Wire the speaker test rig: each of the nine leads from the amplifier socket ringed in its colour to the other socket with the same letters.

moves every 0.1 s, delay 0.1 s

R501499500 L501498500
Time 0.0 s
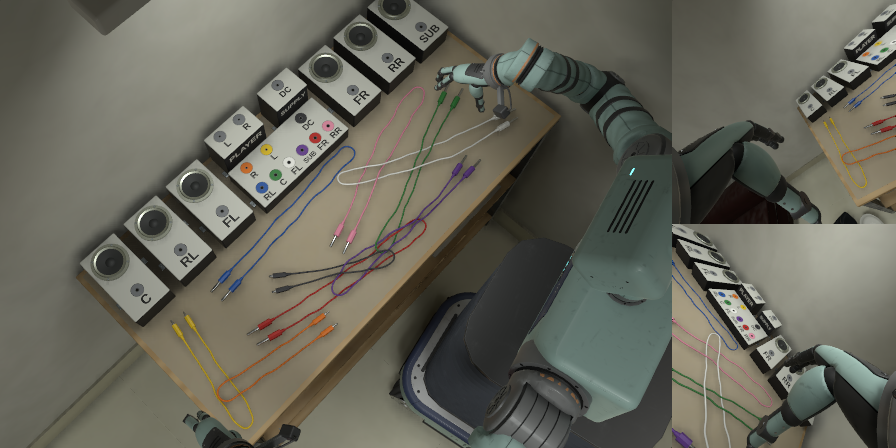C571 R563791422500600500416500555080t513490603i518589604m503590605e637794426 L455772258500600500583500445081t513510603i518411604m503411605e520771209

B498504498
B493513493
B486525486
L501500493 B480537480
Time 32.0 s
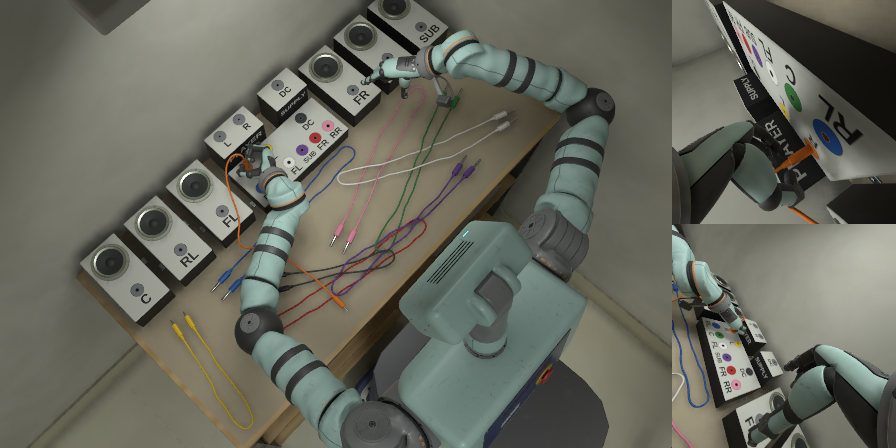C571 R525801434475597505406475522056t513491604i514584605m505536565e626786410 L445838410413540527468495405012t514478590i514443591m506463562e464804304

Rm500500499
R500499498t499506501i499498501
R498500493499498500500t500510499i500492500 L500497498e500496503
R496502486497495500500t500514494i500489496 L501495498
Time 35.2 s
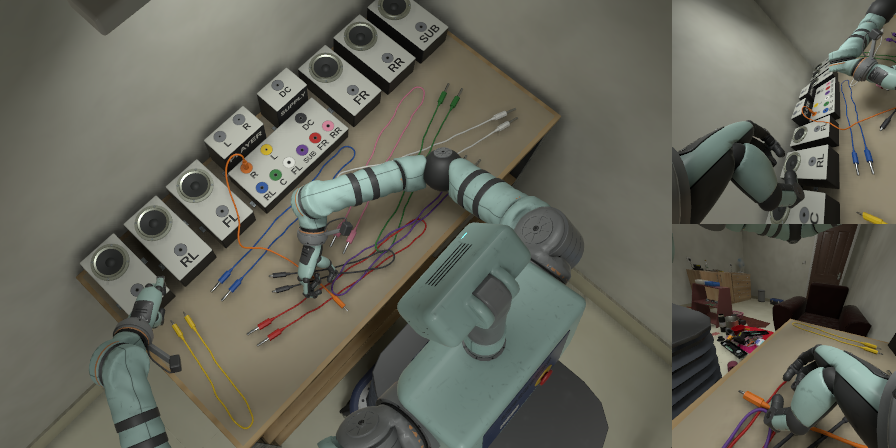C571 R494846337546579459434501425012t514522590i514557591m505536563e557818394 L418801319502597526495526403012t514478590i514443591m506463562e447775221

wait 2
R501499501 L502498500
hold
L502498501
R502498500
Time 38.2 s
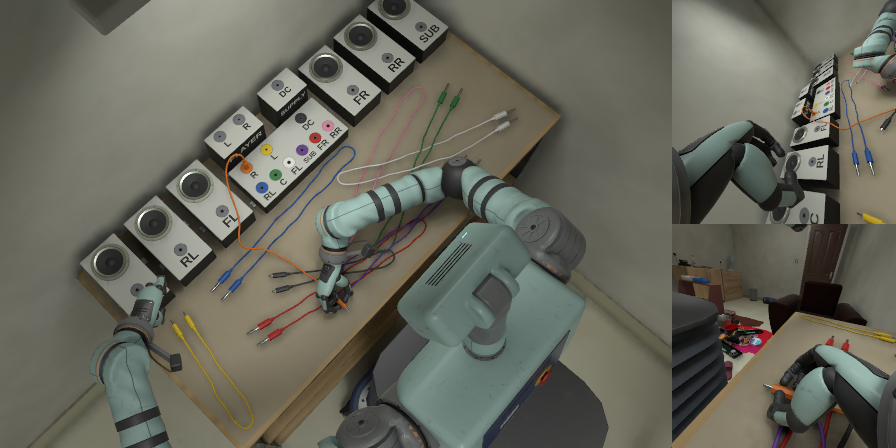C571 R503857329542580456428499430002t514527591i515548592m506537562e568827393 L419800319501597526495526403012t514478590i514443591m506463562e447775221

Rt501507496i501492495m500500499
Rt502516491i503486489m500500497
R501499500t504522486i505481484
Rt503518489i504484488m500500497
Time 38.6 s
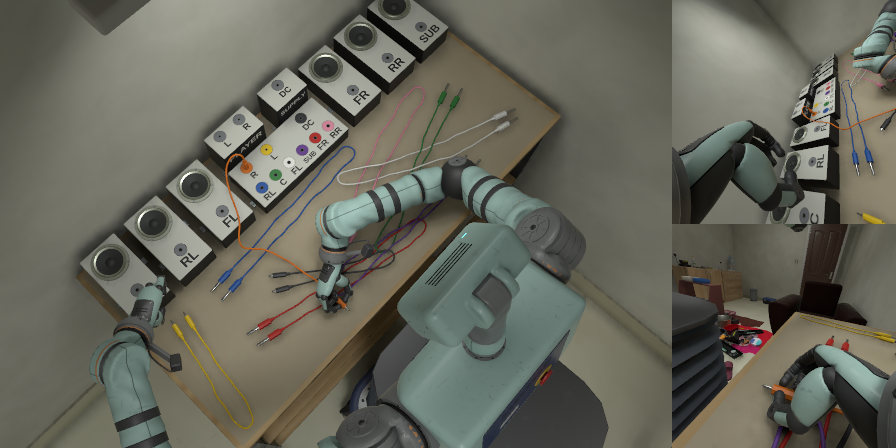C571 R503857329542579456428499430002t514527591i516547592m506537561e568827393 L418800319501597526495526403012t514478590i514443591m506463562e447775221

Rt503516491i503486491m500500497
Rt502512494i502490494
Rt501509496i501492496
Rt500503499i500497499m500500501
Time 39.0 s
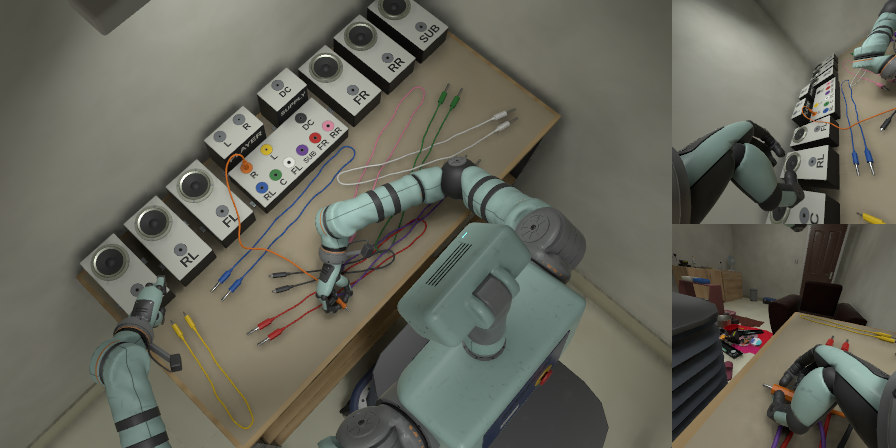C571 R503857329542579456428499430002t514527591i515547592m506537558e568827393 L419800319501597526495526403012t514478590i514443591m506463562e447775221

Rt500499500i500501500
Rt500498500
Rt500497500i500502500m500500501
Rt500497500i500503500
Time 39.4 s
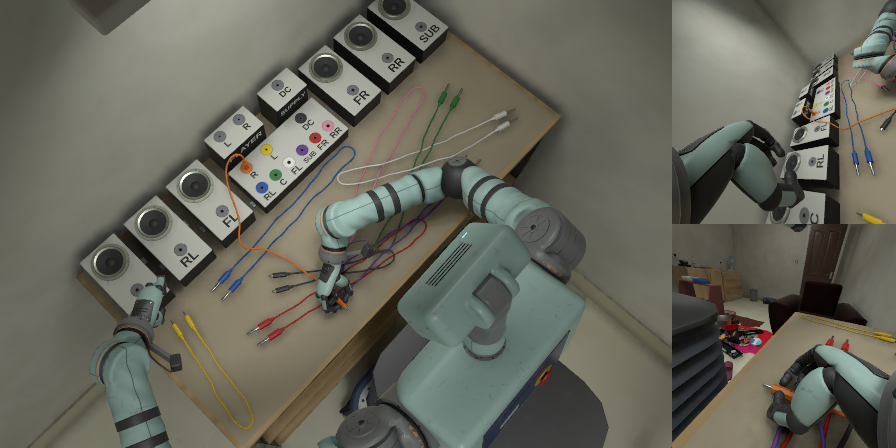C571 R503857329542579456428499430003t514526591i515548592m506537559e567827393 L419800319501597526495526403012t514478590i514443591m506463562e447775221

Rt499495500i499508500m500500501
Rt500498500m500500502
Rm500500503
hold
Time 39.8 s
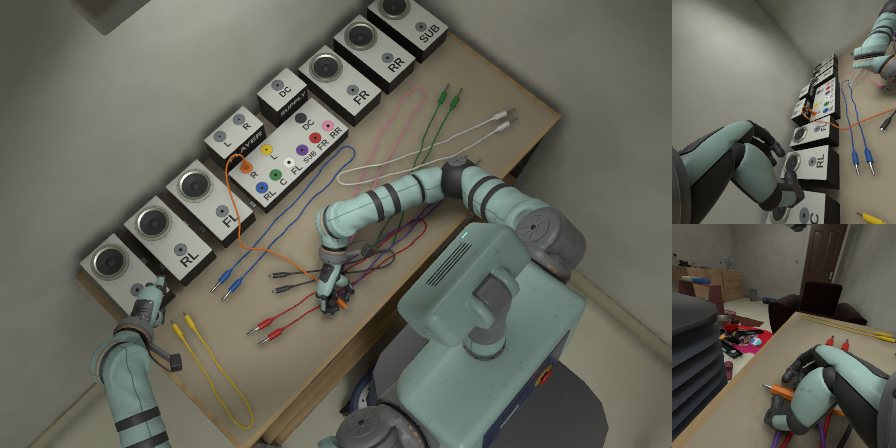C571 R503857329542579456428499430011t514522591i515555592m506537560e568827393 L419800319501597526495526403012t514478590i514443591m506463562e447775221

hold
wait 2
R501500500
R501501500
hold
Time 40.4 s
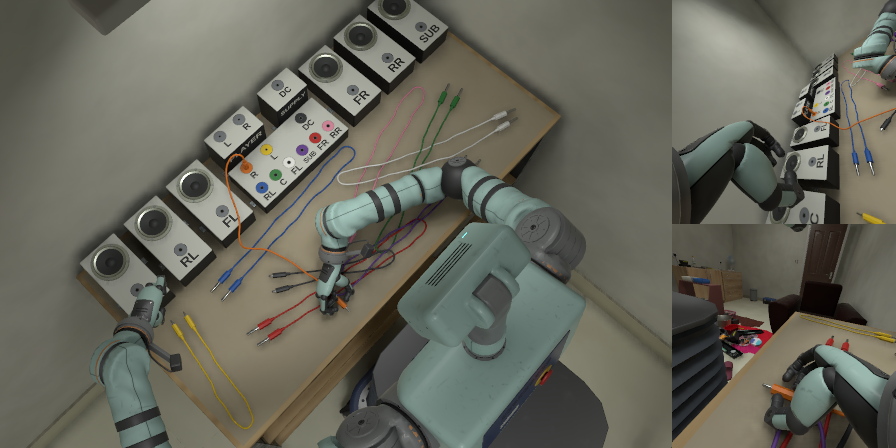C571 R503857329542579456428499430011t514523591i514556592m506537562e568827393 L419800319501597526495526403012t514478590i514443591m506463562e447775221

Rm499500501
hold
hold
Rt500501500i500499500
